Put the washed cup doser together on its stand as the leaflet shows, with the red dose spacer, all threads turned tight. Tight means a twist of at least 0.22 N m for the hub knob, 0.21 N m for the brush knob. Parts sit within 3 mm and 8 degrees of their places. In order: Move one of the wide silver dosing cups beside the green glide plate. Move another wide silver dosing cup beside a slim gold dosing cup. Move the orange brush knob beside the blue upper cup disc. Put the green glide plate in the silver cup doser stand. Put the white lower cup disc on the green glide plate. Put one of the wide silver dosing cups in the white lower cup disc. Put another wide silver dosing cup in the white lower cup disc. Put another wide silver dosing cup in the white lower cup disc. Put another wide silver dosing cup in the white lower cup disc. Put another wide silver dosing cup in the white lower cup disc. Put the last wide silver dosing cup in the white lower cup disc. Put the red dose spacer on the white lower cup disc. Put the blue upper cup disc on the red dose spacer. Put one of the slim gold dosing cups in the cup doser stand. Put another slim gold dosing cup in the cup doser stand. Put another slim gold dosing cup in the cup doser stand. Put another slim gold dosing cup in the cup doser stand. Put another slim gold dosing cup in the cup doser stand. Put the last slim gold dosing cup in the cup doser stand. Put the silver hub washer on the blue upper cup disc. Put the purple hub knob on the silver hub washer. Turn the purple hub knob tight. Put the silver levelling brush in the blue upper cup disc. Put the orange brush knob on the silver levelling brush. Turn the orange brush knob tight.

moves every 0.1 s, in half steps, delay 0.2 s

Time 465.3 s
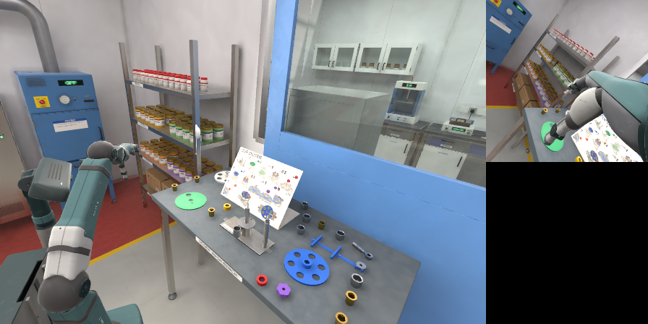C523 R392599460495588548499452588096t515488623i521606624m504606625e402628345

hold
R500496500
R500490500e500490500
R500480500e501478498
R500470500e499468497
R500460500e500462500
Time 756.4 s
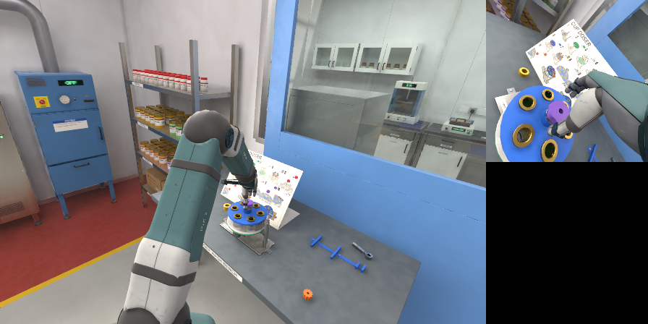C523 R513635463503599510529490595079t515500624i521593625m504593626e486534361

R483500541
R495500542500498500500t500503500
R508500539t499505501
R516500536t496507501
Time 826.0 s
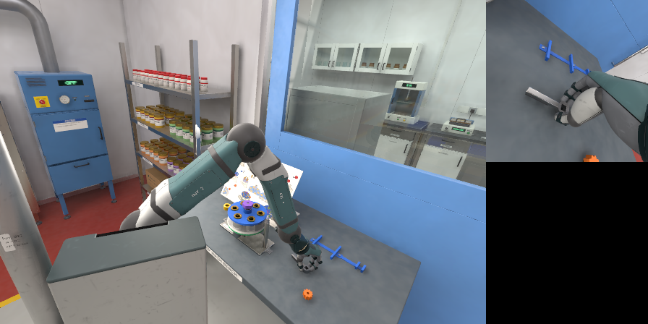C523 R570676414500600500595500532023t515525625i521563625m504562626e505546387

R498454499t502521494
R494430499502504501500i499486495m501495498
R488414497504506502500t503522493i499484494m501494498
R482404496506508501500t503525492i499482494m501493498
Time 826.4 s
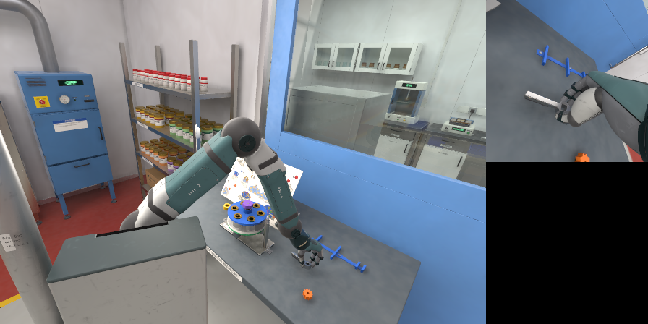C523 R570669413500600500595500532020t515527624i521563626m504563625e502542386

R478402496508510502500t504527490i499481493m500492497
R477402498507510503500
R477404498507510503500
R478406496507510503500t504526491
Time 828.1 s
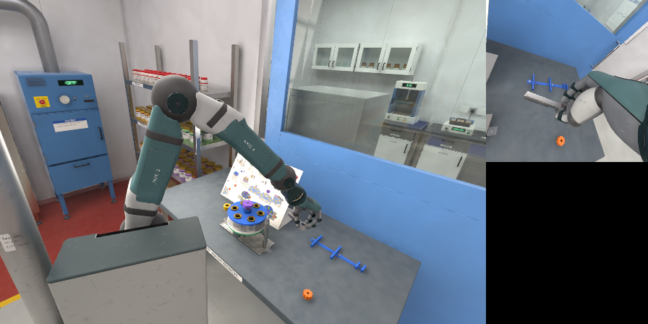C523 R558625414497599512598500519019t515528624i522562626m504563625e467519374

R420492584496472503500
R416494588498470504500
R421510582499472502500
R433528570499476502500
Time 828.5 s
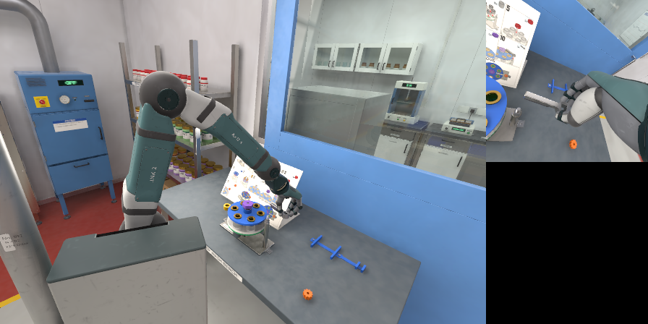C523 R542624430494599508592503539019t515528624i522562626m504563625e459518375

R457540544499486502500
R480540524
R493526510
R496510505
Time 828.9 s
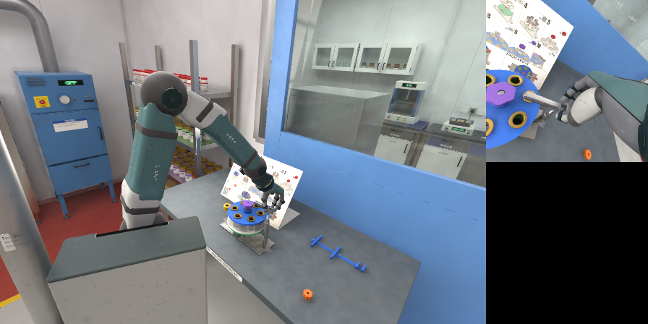C523 R533631440492599507587503549019t515528624i522562626m504563625e461518379

R496500503500500500500
hold
hold
hold
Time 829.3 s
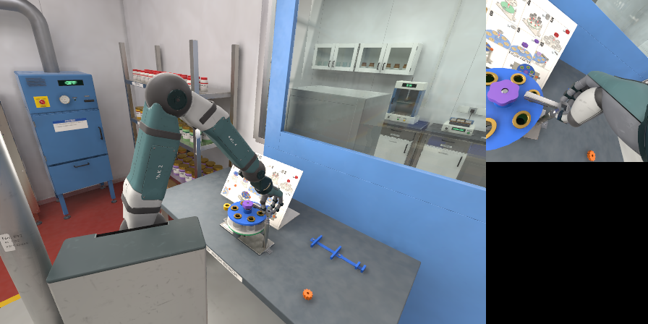C523 R532632440492599507587504550019t515528624i522562626m504563625e462519380

R500508500t505527491
R500516500
R500518500
R499518502
R499516502
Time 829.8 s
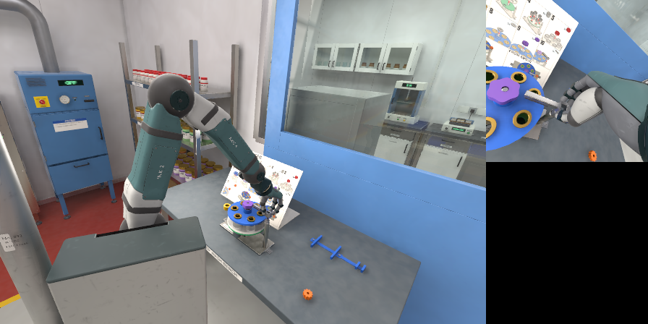C523 R532634440492599507587504549019t516528624i522562626m504563625e463519381

R500516500
hold
hold
hold
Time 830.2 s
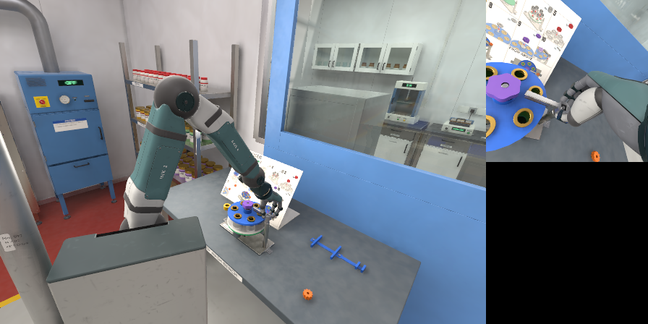C523 R532638440492599507587504549019t516528624i522562626m504563625e465520382

R496500503
R496500503
R496500503500500500500
R499498502
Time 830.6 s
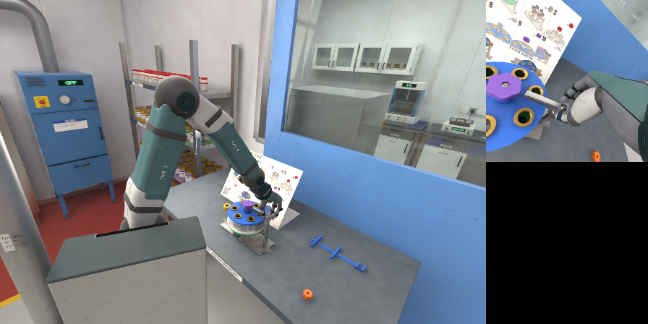C523 R532638440492599507587504550019t516528624i522562626m504563625e466520383

hold
hold
R500504500
R498510499
R498514499
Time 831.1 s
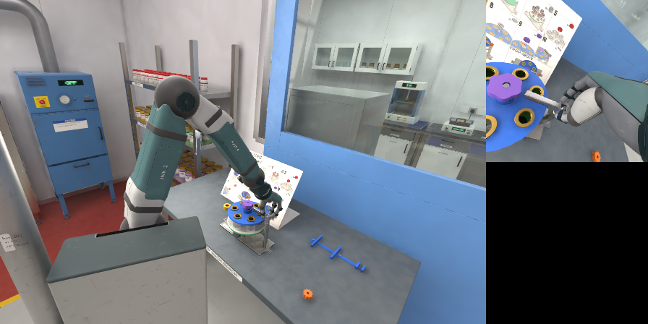C523 R532638441492599507587504550019t516528624i522562626m504563625e466520383

R499514502
R497516501
R498514499
hold
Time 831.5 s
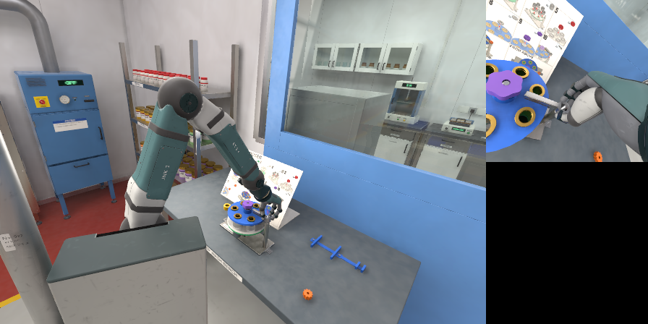C523 R532640441492599507587504550019t516528624i522562626m504563625e467521384

hold
hold
R497502501t502514497i499490497m501496499
Rt500499500i500499500m500499500
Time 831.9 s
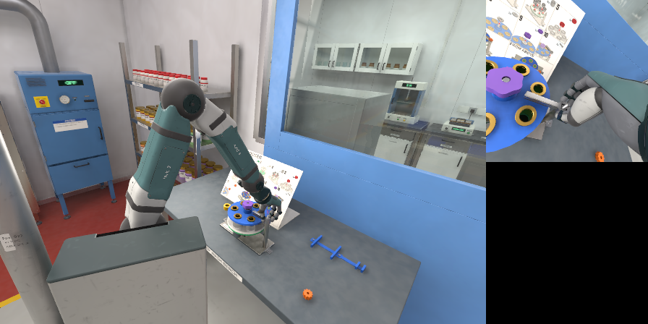C523 R532642440492599507587503550019t515528624i522562626m504563625e468521385

Rt500498500i500502500m500502500
Rt500497500i500504500m500504500
Rt501491499i500512499m500511500
R500500500t500486500i500518499m500517500
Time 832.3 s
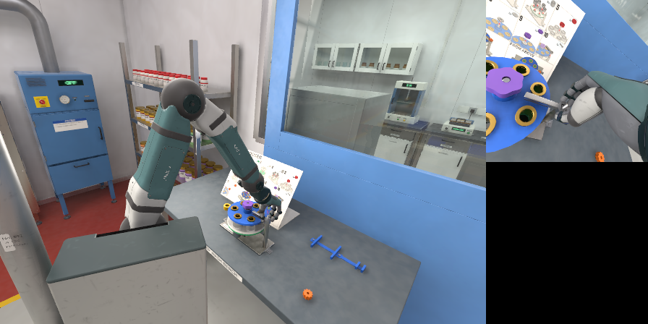C523 R532642441492599507587503550024t515525625i522564626m504564625e468521385

Rt500490500i500513500m500513500
Rm500506500
Ri499500500
hold
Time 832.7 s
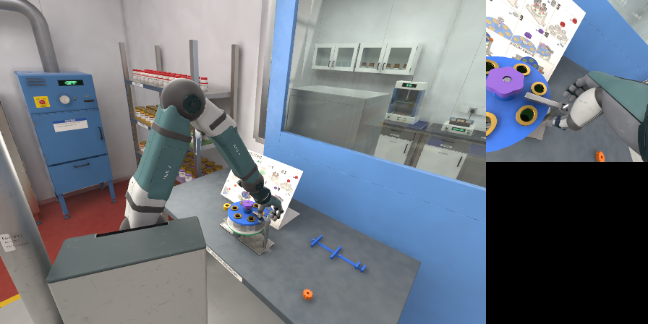C523 R532642441492599507587504550052t515514625i522580626m504580625e468522385

R500498500t500501500
R500494500
R500478500
R500456500
R505438489
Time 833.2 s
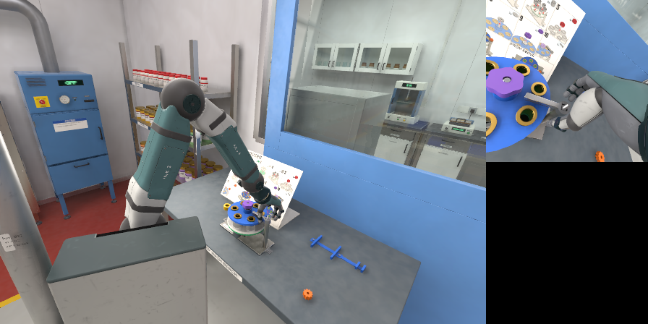C523 R532642441492599507587504550051t515514625i521580625m504580625e468521385

R516426472498504499500
R532450447498510499500
R549506419497518496500
R562550403495520496500
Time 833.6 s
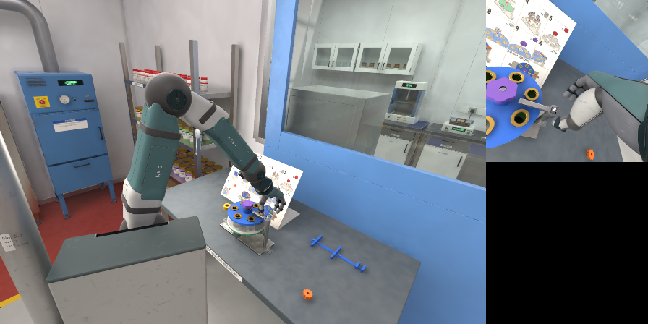C523 R534628437493600507588503548051t515514625i521580625m504580625e460518377

R565566396495522496500
R564566393495522496500
R562564392494520495500
R562568392494520495500
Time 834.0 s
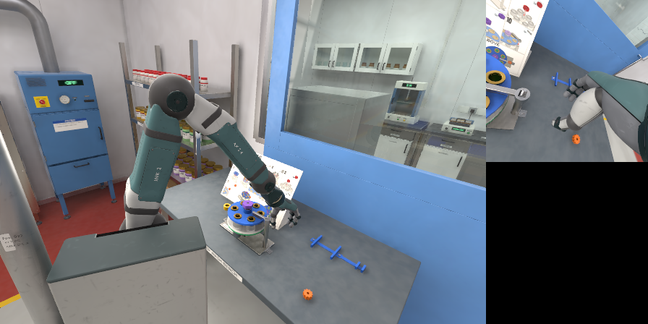C523 R545636420496600505593502536051t515514625i521580625m504580625e466519377

R561574394495520497500
R554582404495518497500
R545590419495514496500
R533586440497510496500
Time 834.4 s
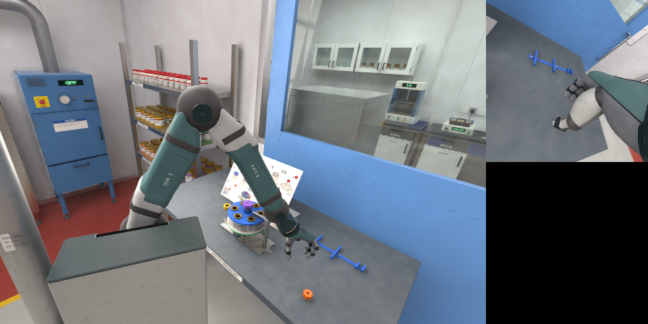C523 R557650399498600502598501521051t515514625i521580625m504580625e482525376

R521570461498506499500
R508546477498504499500
hold
R500504496
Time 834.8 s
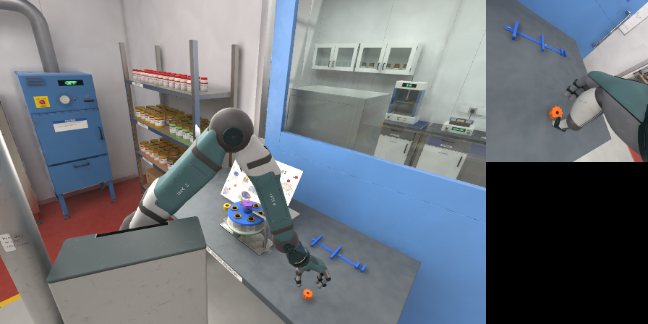C523 R564667387499600500599501513051t515514625i521580625m504580625e498535374

hold
hold
hold
R500514500t500505500i500495500m500495500
R500526500
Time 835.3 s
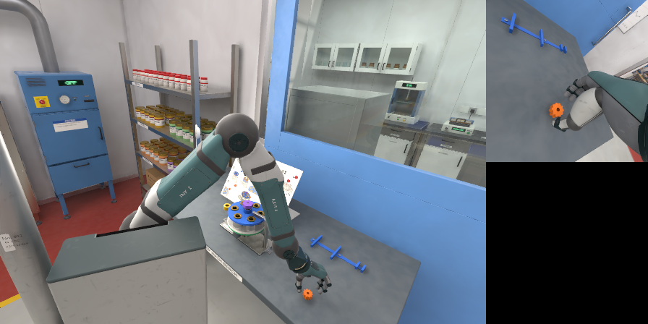C523 R565670385500600500599500513051t515514625i521580625m504580625e500537373

R502530501t500505500i500495500m500495500
R500526500t500504500i500495500m500495500
Rt500504500i500495500m500495500
R498504499t500504500i500495500m500495500
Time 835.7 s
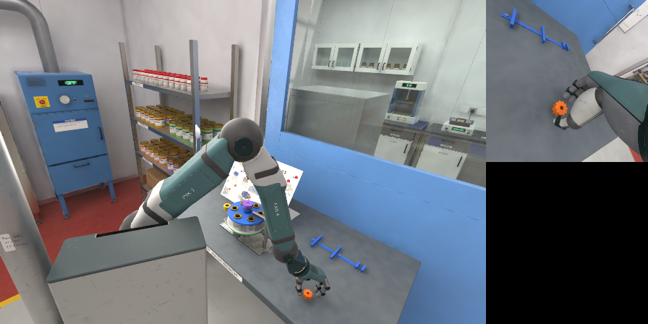C523 R565674385500600500599500513042t515518625i521575626m504575625e503540374

R500500500t500505500i500494500m500495500
Rt500505500i500494500m500495500
Rt500505500i500494500m500495500
Rt500505500i500497500m500495500
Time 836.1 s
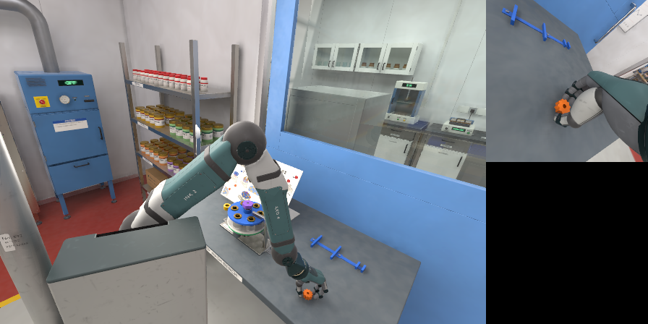C523 R565676385500600500599500513029t515524625i521568626m504568625e504541374

Rt500500499i500499499m500495500
Rm500495500
R500496500t500505499i500496499m501500500
R500490500t501512498i500493499m501500499
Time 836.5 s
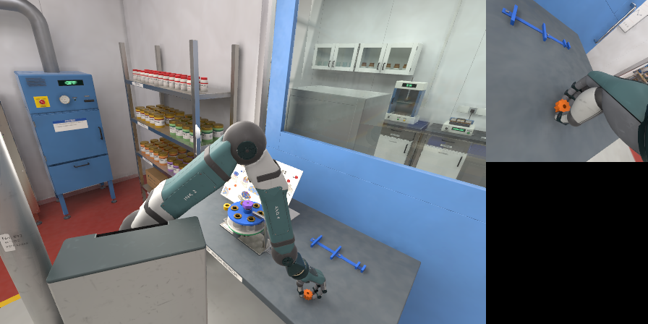C523 R565676385500600500599500513024t515525625i521566626m504563625e504541374

R499470502t501514498i500492499m500499499
R497450507500498500500i500492498
R486428524500494500500m500496499
R472414544500488500500i499491497
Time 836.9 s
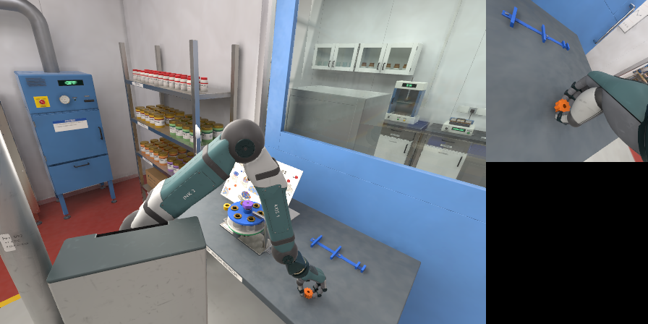C523 R565672386500600500599500513022t515527625i521566626m504564625e500537373

R458416569500482500500t501512497i499491497
R448424586500478500500t501514496i499490497m500496498
R444430595499476502500t502515496i500489497
R443430597501474503500
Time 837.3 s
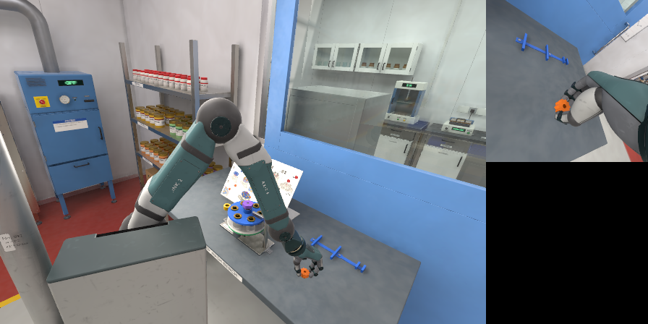C523 R558655396500600500597500523022t515527625i521565625m504563625e483526376

R440430598501474503500
R441430601502472501500
R441430601500472500500
R441434601502472501500
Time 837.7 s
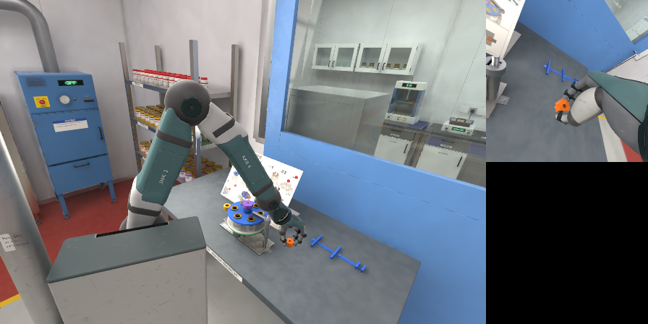C523 R546640415500600500591500541021t515527625i522565626m504563625e467520377

R443450597502474501500
R447472588501476503500
R465504561501484503500
R484530530
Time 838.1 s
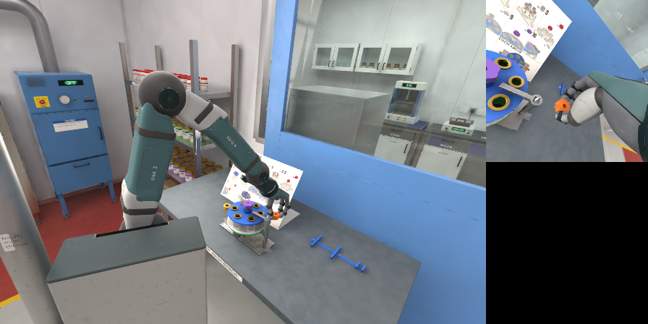C523 R537628432501600500583500556021t515527625i522565626m504563625e459518376

R492528512
hold
hold
hold
